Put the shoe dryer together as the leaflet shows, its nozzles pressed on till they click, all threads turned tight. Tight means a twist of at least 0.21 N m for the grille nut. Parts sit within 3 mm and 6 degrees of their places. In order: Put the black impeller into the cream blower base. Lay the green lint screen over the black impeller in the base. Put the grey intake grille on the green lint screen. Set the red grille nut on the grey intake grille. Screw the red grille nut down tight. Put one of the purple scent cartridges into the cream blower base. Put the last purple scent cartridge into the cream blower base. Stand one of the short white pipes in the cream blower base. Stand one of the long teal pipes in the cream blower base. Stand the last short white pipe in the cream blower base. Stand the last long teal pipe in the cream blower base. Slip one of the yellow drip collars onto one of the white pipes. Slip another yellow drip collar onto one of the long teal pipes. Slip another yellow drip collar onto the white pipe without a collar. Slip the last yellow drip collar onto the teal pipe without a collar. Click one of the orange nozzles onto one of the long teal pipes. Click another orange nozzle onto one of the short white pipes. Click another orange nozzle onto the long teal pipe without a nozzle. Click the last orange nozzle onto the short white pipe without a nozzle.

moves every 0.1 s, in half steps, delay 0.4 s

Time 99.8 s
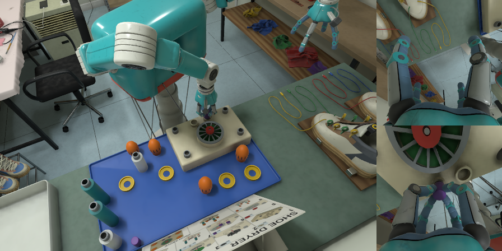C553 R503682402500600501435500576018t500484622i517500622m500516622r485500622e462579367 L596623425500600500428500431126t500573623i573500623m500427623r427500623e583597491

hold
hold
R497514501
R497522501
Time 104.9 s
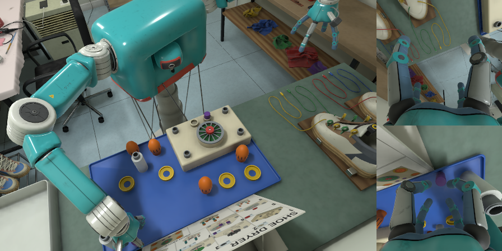C553 R439691289501600501426500567043t500472623i528500623m500528623r470500623e395604336 L596623425500600500428500431126t500573623i573500623m500427623r427500623e583597491

R502528496t500504500i496500500m500495500r504500500
R501530498t500504500i496500500
R500524500t500504500i496500500m500495500r504500500
R499512502t500504500i496500500m500495500r504500500
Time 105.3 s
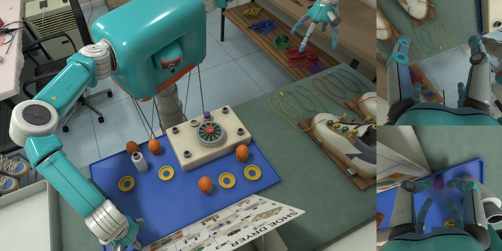C553 R439693288501600500426501567043t500472623i528500623m500528623r471500623e395605336 L596623425500600500428500431126t500573623i573500623m500427623r427500623e583597491

Rt500504500i496500500m500495500
Rt500504500i496500500m500495500r504500500
Rt500504500i496500500m500495500r504500500
Rt500504500i496500500m500495500
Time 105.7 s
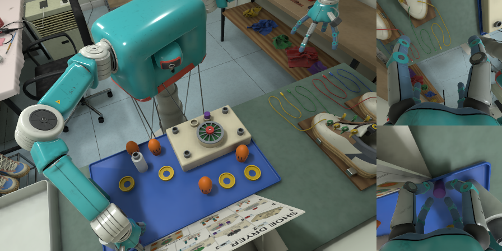C553 R439699287501600499426501567034t500476623i524500623m500524623r474500623e397608335 L596623425500600500428500431126t500573623i573500623m500427623r427500623e583597491

Rt500500501i496500500m500497500r504500500
Rt500499500i500500501m500500499r504500500
R500494504498498499500i501500500
R508474518498496499500r504500500
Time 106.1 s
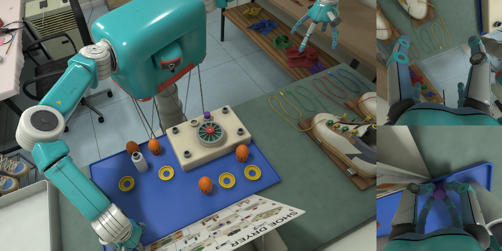C553 R439699287501600499426501567024t500481623i520500623m500518623r479500623e397608335 L596623425500600500428500431126t500573623i573500623m500427623r427500623e583597491

R518452539500494500500t500506498i491500497m500492497r506500498e485460510
R528446562500490500500t500516492i476500487m500477488r520500488e484454512
R536450581500486500500t500523486i466500477m500468478r530500478e484456514
R540456587502486501500t500521488i470500480m500471481r527500481
